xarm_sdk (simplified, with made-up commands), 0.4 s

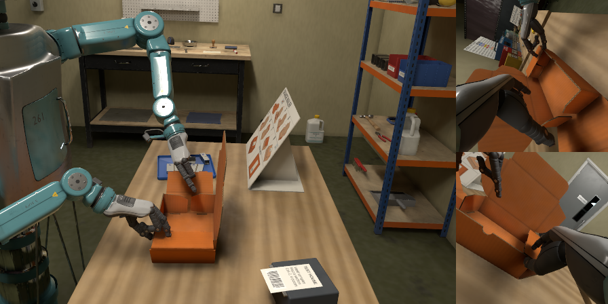R 410 -125 70, 32 10 -94, 95 -3 32, 8, tips 18 44 122, 14 90 126, 6 43 75. L 487 92 118, 41 2 -91, -21 98 -8, 68, tips 16 10 124, 15 -102 125, 6 -44 74. Base. Camera 596 -995 657, 0 93 -38, 100 2 4
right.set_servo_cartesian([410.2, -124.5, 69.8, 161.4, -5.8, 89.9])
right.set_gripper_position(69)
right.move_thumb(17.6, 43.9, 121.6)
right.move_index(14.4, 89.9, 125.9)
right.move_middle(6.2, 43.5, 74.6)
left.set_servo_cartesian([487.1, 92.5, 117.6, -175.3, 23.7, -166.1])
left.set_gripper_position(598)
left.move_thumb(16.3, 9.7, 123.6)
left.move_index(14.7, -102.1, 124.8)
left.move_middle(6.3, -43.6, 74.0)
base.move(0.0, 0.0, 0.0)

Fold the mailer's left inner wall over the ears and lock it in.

right.set_servo_cartesian([410.6, -124.7, 67.9, 161.9, -5.8, 89.8])
right.set_gripper_position(0)
right.move_thumb(18.0, 48.3, 119.9)
right.move_index(15.6, 84.7, 125.9)
right.move_middle(6.2, 43.6, 74.8)
left.set_servo_cartesian([486.4, 101.1, 118.5, -174.6, 23.4, -166.8])
left.set_gripper_position(560)
left.move_thumb(15.5, 2.4, 124.1)
left.move_index(15.2, -97.0, 124.9)
left.move_middle(6.3, -43.7, 74.1)
base.move(0.0, 0.1, 0.0)
